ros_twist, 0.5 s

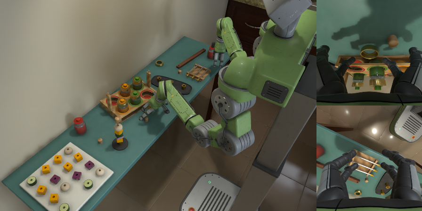R 401 -475 139, -1 0 -100, -47 88 0, 60, tips 18 -38 147, 18 38 147, -18 38 147, -18 -38 146. L 541 34 41, 42 -11 -90, 26 97 0, 126, tips 19 95 134, 18 -95 134, -18 -44 146, -18 43 146. Base. Camera -82 908 1131, 39 -59 -70, -82 -57 3

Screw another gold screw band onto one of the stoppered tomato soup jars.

right_twist: {linear: {x: 0.000, y: 0.000, z: 0.000}, angular: {x: 0.00, y: 0.00, z: 0.00}}
right_gripper: {position: 0.060}
right_thumb: {thumb_x: 0.000, thumb_y: 0.000, thumb_z: 0.000}
right_index: {index_x: 0.000, index_y: 0.000, index_z: 0.000}
right_middle: {middle_x: 0.000, middle_y: 0.000, middle_z: 0.000}
right_ring: {ring_x: 0.000, ring_y: 0.000, ring_z: 0.000}
left_twist: {linear: {x: 0.025, y: -0.005, z: -0.054}, angular: {x: 0.00, y: 0.00, z: 0.00}}
left_gripper: {position: 0.126}
left_thumb: {thumb_x: 0.000, thumb_y: 0.004, thumb_z: -0.005}
left_index: {index_x: 0.000, index_y: -0.016, index_z: -0.012}
left_middle: {middle_x: 0.000, middle_y: 0.000, middle_z: 0.000}
left_ring: {ring_x: 0.000, ring_y: 0.000, ring_z: 0.000}
cmd_vel: {linear: {x: 0.000, y: 0.000}, angular: {z: 0.000}}
